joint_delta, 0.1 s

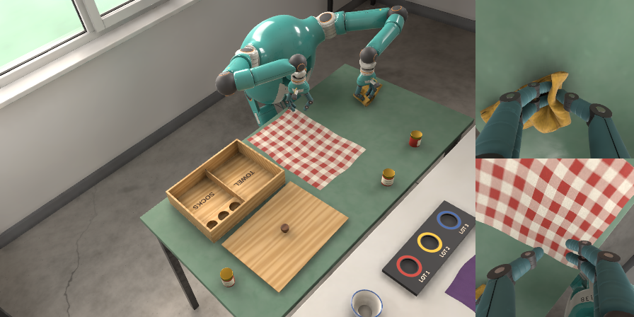R joints 126 76 -76 126 -68 90 36, 392 -159 123, 0 0 -100, -73 -68 0, 34, tips 0 -26 145, 12 25 147, -12 25 147. L joints 113 74 -79 121 -82 83 -25, 441 180 32, 1 0 -100, -12 -99 0, 3, tips 0 9 142, 12 -11 145, -12 -11 145. Torso joints 386. Base. Camera 1594 -989 1368, -64 26 -72, 50 86 -13

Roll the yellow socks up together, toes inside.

R501499500500500500501499t500500500i500500500m500500500 L503517509504517501498497t500481490i500518492m500516493
